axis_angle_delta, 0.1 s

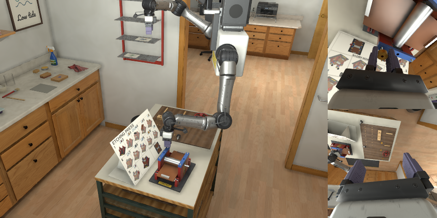R 544 -87 699, 0 0 -100, 0 -100 0, 94. L 383 499 171, 1 1 -100, 12 99 1, 24. Base. Camera 345 1841 1195, 4 -86 -50, -100 -5 1

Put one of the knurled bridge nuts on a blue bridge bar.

right position: 0.0 0.0 0.0
left position: 0.0 -0.1 -0.2; rotation: -0.75 0.31 -0.58 0.9; gripper: 0.0
base: 0.0 0.0 0.0
